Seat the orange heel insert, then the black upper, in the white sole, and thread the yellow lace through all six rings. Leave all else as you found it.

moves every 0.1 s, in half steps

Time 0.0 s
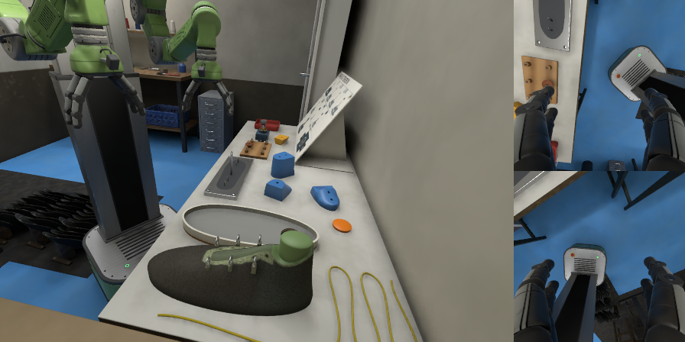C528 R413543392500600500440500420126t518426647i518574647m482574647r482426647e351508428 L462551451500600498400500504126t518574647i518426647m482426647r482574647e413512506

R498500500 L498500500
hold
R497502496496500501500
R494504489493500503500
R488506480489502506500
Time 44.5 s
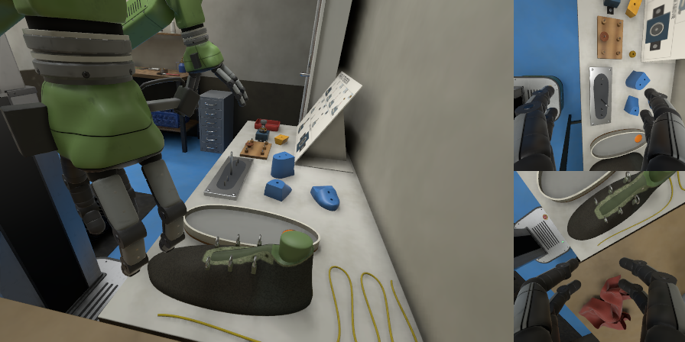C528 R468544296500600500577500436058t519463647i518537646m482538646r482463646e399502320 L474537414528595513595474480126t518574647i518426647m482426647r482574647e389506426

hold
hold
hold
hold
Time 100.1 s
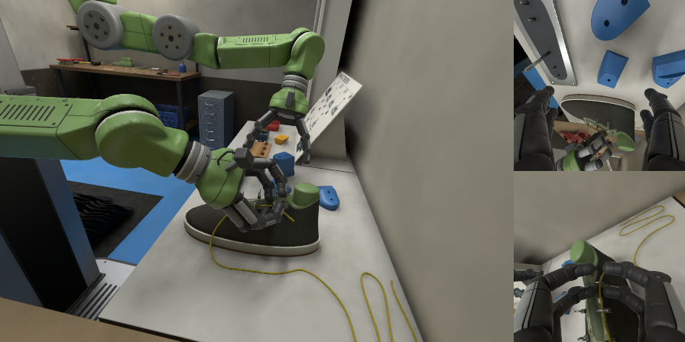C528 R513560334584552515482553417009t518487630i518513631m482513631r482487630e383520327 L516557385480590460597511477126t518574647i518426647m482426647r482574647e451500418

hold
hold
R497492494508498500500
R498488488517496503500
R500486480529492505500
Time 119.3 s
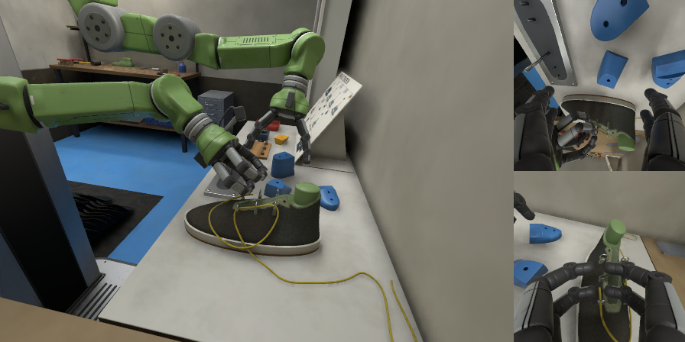C528 R505562351576555466480470407010t519487631i518513631m482514631r482487630e388520336 L516558385480590460597511477126t518574647i518426647m482426647r482574647e451500418

R495512495t500505500i500495500m500495500r500505501
Ri500495500m500495500r500505500
Rt500504500i500495500m500495500r500506500
Rt500504500i500495500m500495500r500505500
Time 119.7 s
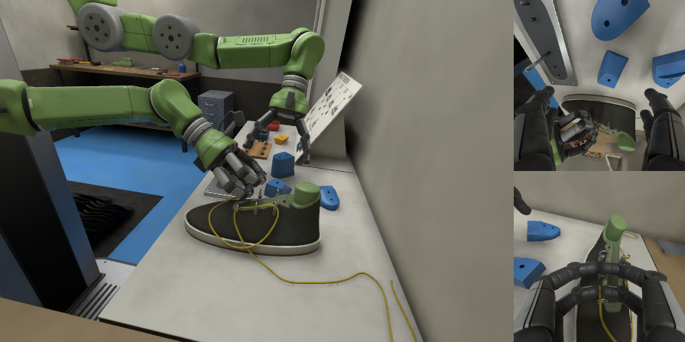C528 R504563350576555466480470407000t519492631i518508631m482508631r482492631e388520336 L515557385480590460597511477126t518574647i518426647m482426647r482574647e451500418

R502496498504500501500t500504500i500495500m500495500r500505500
R503494495509502504500t500505499i500494499m500494499r500506499
R505492495509502504500t499506499i500493499m500493499r500507499
R507494493507502505500t499502498i500497498m500497498r500503497
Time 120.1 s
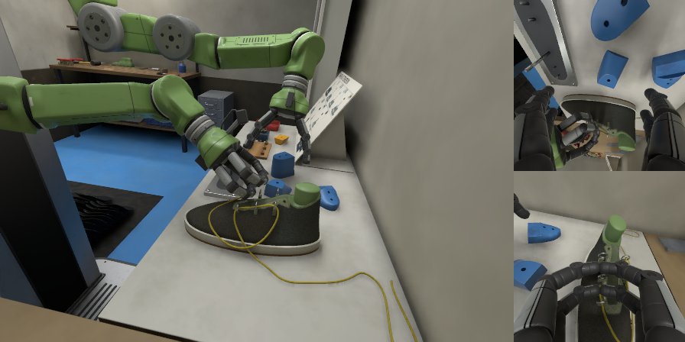C528 R505563350575558468480474405000t519495632i518506633m482507633r482494633e389519336 L516557385480590460597511477126t518574647i518426647m482426647r482574647e451500418

R507494493t500504497i500493496m500493496r500508495
R505494495t500506496i500491494m500491494r500510494
Rt500503497i500495496m500494496r500506496
Rt500497498i500502497m500501497r500499497
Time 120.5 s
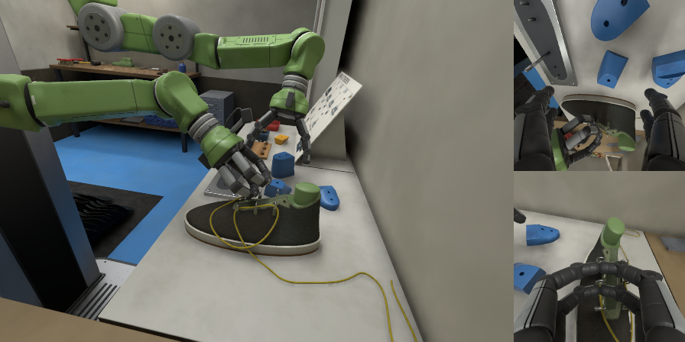C528 R507562349574560469480475405000t518495632i518506632m482507633r482494633e390519336 L516557385480590460597511477126t518574647i518426647m482426647r482574647e451500418

Rt500493499i500506499m500506498r500494498
Rt500493499i500507499r500493498
Rm500506500
Rm500503500r500497500
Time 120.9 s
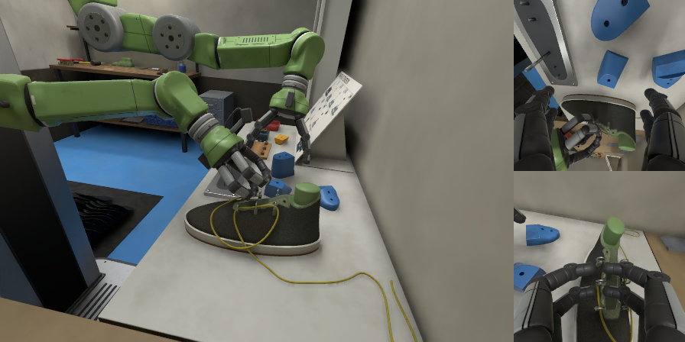C528 R507562349574560469480475405009t518487630i518512630m482512631r482488630e390519336 L516557385480590460597511477126t518574647i518426647m482426647r482574647e451500418

Rm500501500
R498498500
R492490502
R486482503502500500500
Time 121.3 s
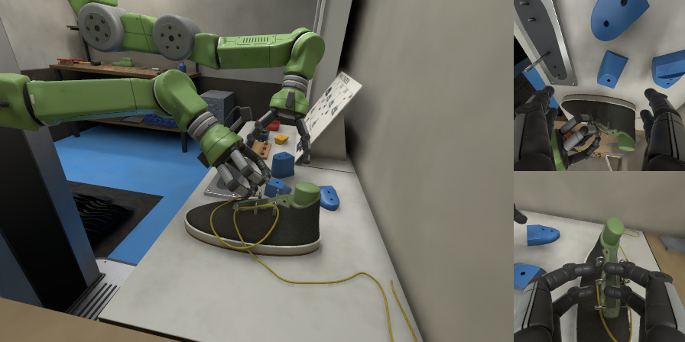C528 R506561349574560469480476405011t518487630i518513630m482513630r482487630e390519336 L516558385480590460597511477126t518574647i518426647m482426647r482574647e451500418

R476482503513500502500
R468490502521502504500
R468494502525502503500
R474498501523502504500
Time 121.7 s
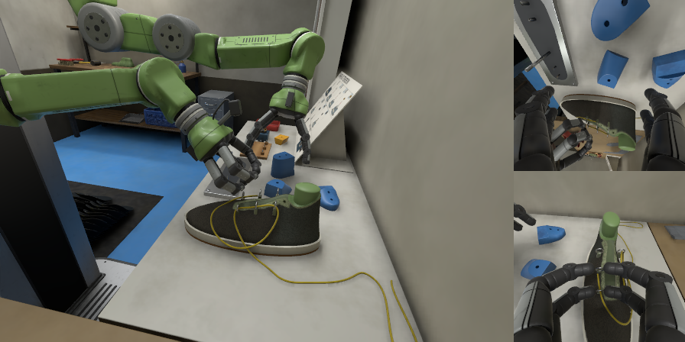C528 R500559350572565477479489403011t518487630i518513630m482513630r482487630e385518333 L515557385480590460597511477126t518574647i518426647m482426647r482574647e451500418

R486500501
R494500501504500501500
hold
hold
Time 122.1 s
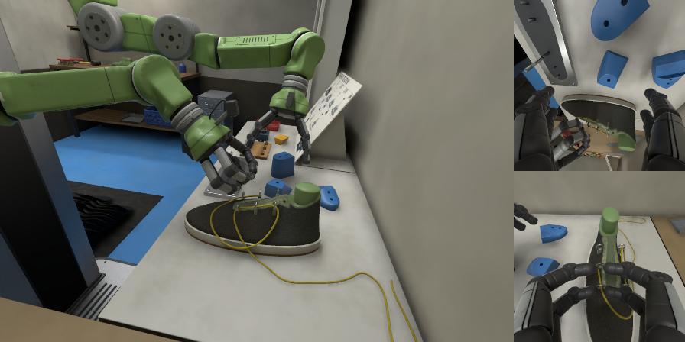C528 R499560350572567480479493402011t518487630i518513630m482513630r482487630e383517332 L516558385480590460597511477126t518574647i518426647m482426647r482574647e451500418

hold
R498500502485498499500
R498502509469496496500
R497504515454496495500
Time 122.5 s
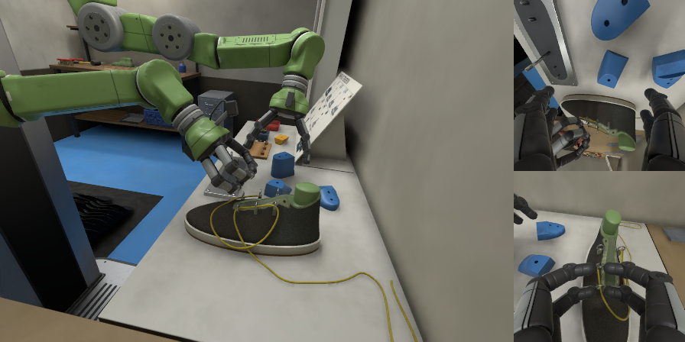C528 R499560351573562472481479404011t518487630i518513630m482513630r482487630e384518333 L515557385480590461597511477126t518574647i518426647m482426647r482574647e451500418

R501502518446496494500
R512502512454496495500
R521502504471496495500
R523508494485498497500
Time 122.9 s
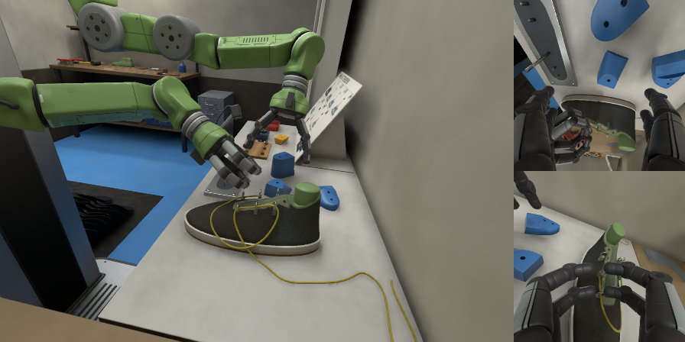C528 R502560353576549457482453414011t518487630i518513630m482513630r482487630e389520338 L516558385480590460597511477126t518574647i518426647m482426647r482574647e451500418

R518514488
R508516486
R498514490t500503500i500498500m500497500r500503500
R495510493t500505500i500495500m500495500r500505500
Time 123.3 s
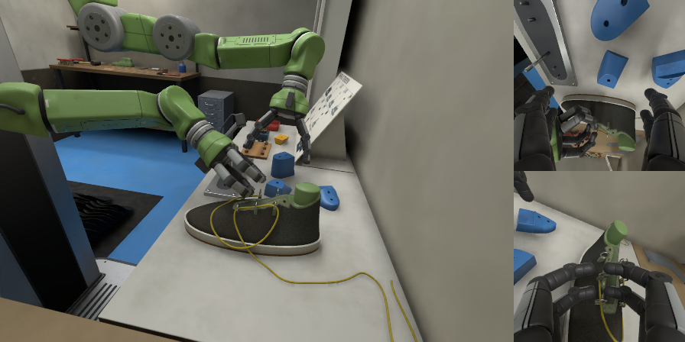C528 R504564350576548457482452414008t518488630i518513630m482512631r482488631e391521339 L516557385480590460597511477126t518574647i518426647m482426647r482574647e451500418

Rm500495500
Rt500504500i500495500m500495500r500505500
Rt500503500i500495500m500495500r500505500
Rt500503500i500495500m500496500
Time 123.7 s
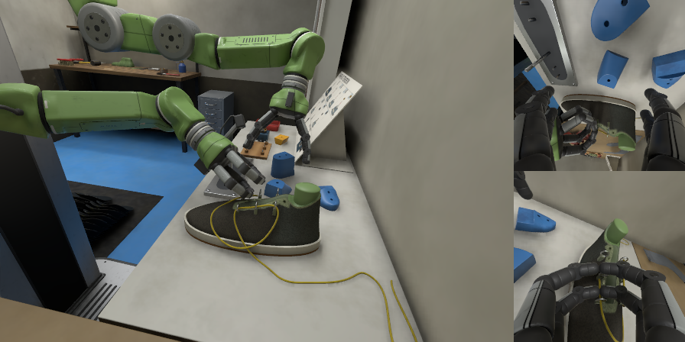C528 R504564350576548457482452414000t518493630i518507631m482507631r482493631e390521339 L516557385480590460597511477126t518574647i518426647m482426647r482574647e451500418

R498498498502500500500t500504500i500495500m500495500r500505500
R498494498514502499500t500504500i500495500m500494499r500506499
R497490496528502499500t500505500i500494499m500493499r500507499
R497488493541502500500t500506499m500498498r500502498
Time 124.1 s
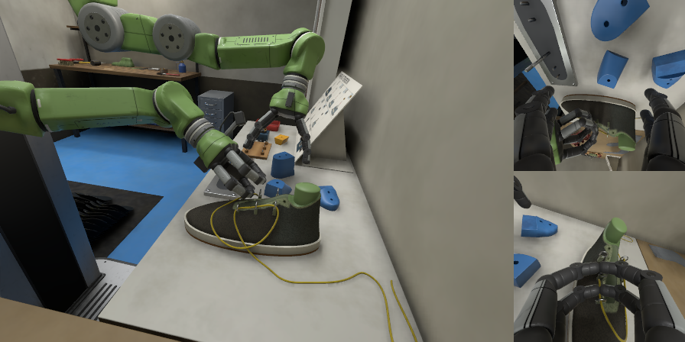C528 R504563350576552461481461410000t518494632i518506633m482507633r482493633e389521337 L516557385480590460597511477126t518574647i518426647m482426647r482574647e451500418

R496488491547502501500t500502498i500495497m500495496r500505496
R497486493545502500500t500505496i500491494m500490494r500510494
R497488494535502499500t500507494i500487491m500487492r500513492
R497492496520502500500t500509494i500485491m500485491r500515491
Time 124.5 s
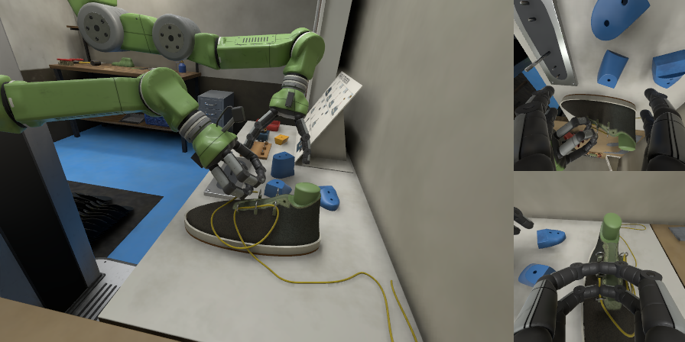C528 R504561349575562479479492403000t518495632i518505632m482506633r482494633e385519333 L515557385480590460597511477126t518574647i518426647m482426647r482574647e451500418

Ri500486491
hold
hold
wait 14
R500500498
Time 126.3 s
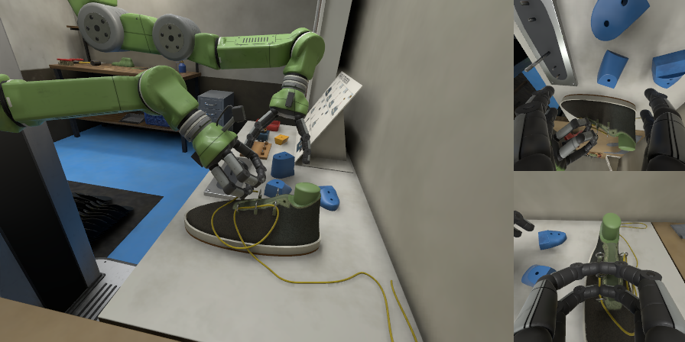C528 R504561349575563479479493402000t518495632i518505632m482506633r482494633e385519333 L516557385480590460597511477126t518574647i518426647m482426647r482574647e451500418

R501502496
R505502495
R509498496
R512496498
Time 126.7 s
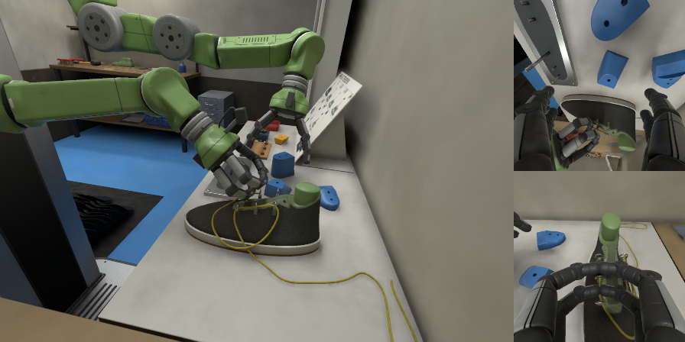C528 R505562348575563479479493402000t518495632i518505632m482506633r482494633e386519333 L516557385480590460597511477126t518574647i518426647m482426647r482574647e451500418

R512496498
Rt500505496i500491494m500490493r500510493
Rt500498498i500500497m500500496r500501496
R498498498t500493499i500507499m500506498r500494498
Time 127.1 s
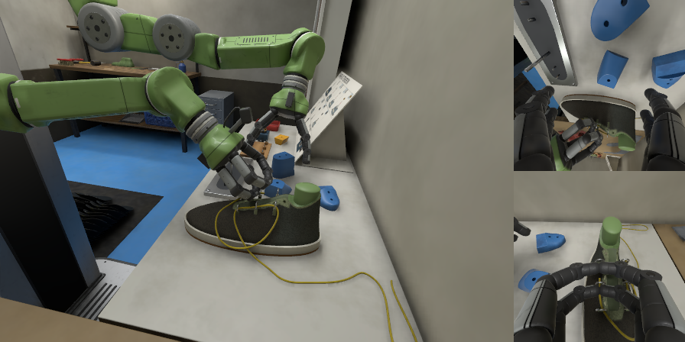C528 R507561348575563479479493402000t518494631i518506632m482507632r482493632e388519334 L516557385480590460597511477126t518574647i518426647m482426647r482574647e451500418

Rt500493499i500507499m500507498r500493498
Rt500495500i500506500r500493500
Rr500497500
hold
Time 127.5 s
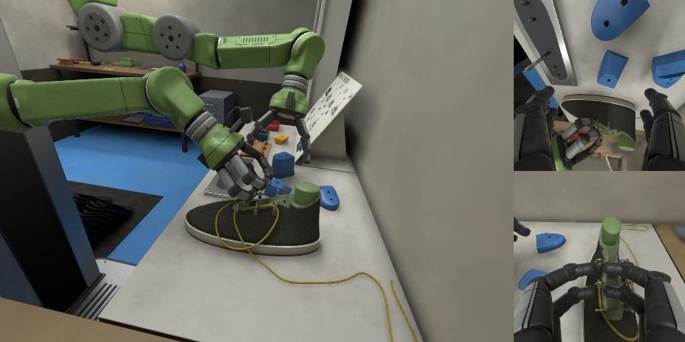C528 R507561348575563479479493402009t518487630i518512631m482513630r482487630e388519334 L516557385480590460597511477126t518574647i518426647m482426647r482574647e451500418

R498500500498500498500
R496502503486500501500
R493504505474500505500
R493504507469500506500
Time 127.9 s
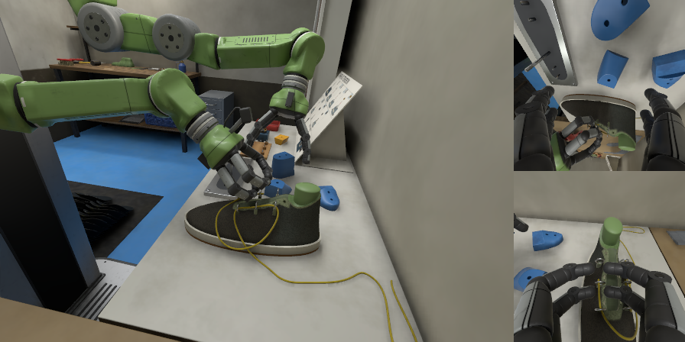C528 R507562349574562474479483404010t518487630i518513631m482513630r482487630e389519335 L515557385480590461597511477126t518574647i518426647m482426647r482574647e451500418

R493504505467500506500
R493506505467500506500
R493506505467500506500e520496521
R493506505469500506500e522494520
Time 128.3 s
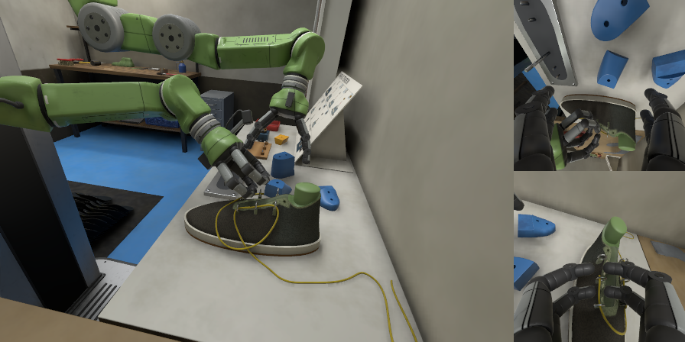C528 R506563349572557461480463409010t518487630i518513631m482513630r482487630e393519339 L516557385480590460597511477126t518574647i518426647m482426647r482574647e451500418

R493506505471500506500
R494502503480500504500
hold
hold
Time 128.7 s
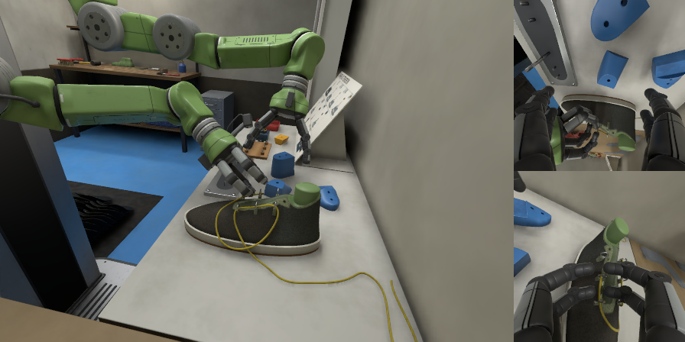C528 R505564350570552451482447417010t518487630i518513631m482513630r482487630e395519341 L516558385480590460597511477126t518574647i518426647m482426647r482574647e451500418

Rt500504500i500497500m500498500r500503500
Rt500506500i500495500m500496500r500505500
R498500500i500495500m500496500
Rt500504500i500495500m500496500r500505500
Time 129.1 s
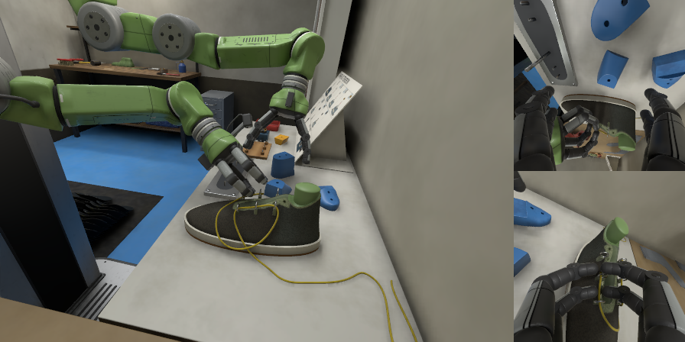C528 R505564350570552451482447417001t518492630i518509631m482510630r482490631e395519342 L516557385480590460597511477126t518574647i518426647m482426647r482574647e451500418

Rt500503500i500495500m500495500r500505500
R498498498t500503500
R500498498t500504500i500495499m500495500r500505500
R507494497t500505500i500494499m500495500r500506500
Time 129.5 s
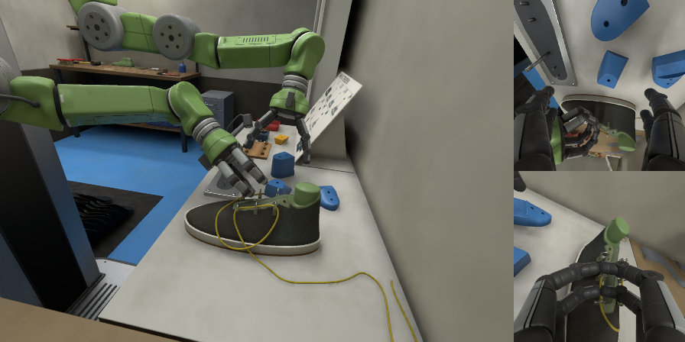C528 R505564350570552451482447417000t518494631i518507632m482507631r482494632e395519342 L516557385480590460597511477126t518574647i518426647m482426647r482574647e451500418

R513490495t500497499i500502499m500501499r500498499
R509492496t500492499i500506498m500506498r500492498
Rm500507498r500491497
hold
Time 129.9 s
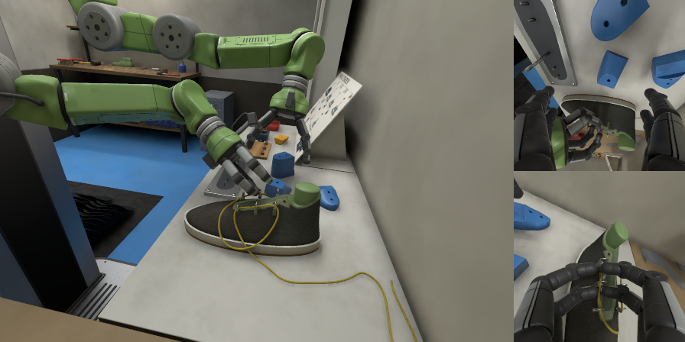C528 R507563350570552451482447417006t518488631i518511631m482511630r482488630e397518342 L516558385480590460597511477126t518574647i518426647m482426647r482574647e451500418

Rm500502500r500498500
hold
Rm500499500r500501501
R490502500
R482506503t500504499i500497500m500498500r500502500
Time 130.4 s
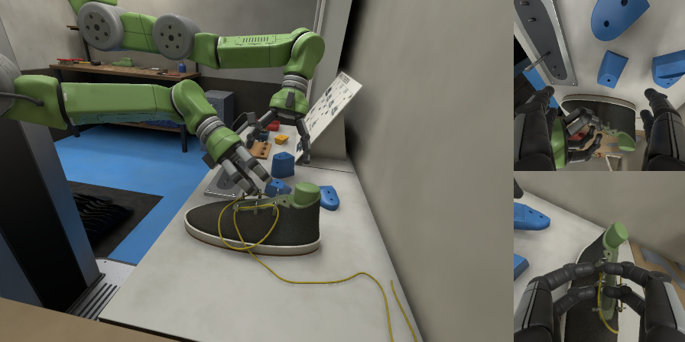C528 R507563350570552451482447417010t518487631i518513631m482513630r482486631e396518342 L516557385480590460597511477126t518574647i518426647m482426647r482574647e451500418

R484506503t500506499i500495500m500495500r500505500
R492502500t500505500i500495500r500505500
Rt500504500i500495500m500495500r500505500
Rt500503500i500495500m500495500r500505500
